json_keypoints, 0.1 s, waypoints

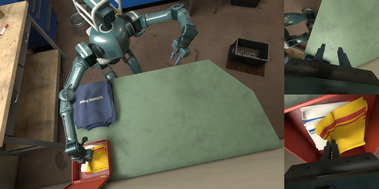R 585 -611 856, 25 -15 -96, 50 87 0, 4. L 483 198 1064, -5 -27 -96, 99 -17 -1, 40. Base. Camera 824 -266 1843, -34 18 -92, 63 77 -8
{"right": {"points": [554.7, -592.7, 971.1, 579.2, -620.9, 856.4, 591.0, -600.1, 856.3]}, "left": {"points": [489.4, 229.6, 1179.4, 512.8, 192.7, 1063.7, 453.7, 202.8, 1064.0]}, "base": [0.0, 0.0, 0.000]}

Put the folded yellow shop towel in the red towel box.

{"right": {"points": [547.0, -605.5, 957.8, 571.4, -634.5, 843.2, 584.0, -611.9, 843.1]}, "left": {"points": [489.8, 229.4, 1179.6, 512.7, 192.6, 1063.9, 454.6, 202.5, 1064.3]}, "base": [0.3, -0.3, 0.000]}
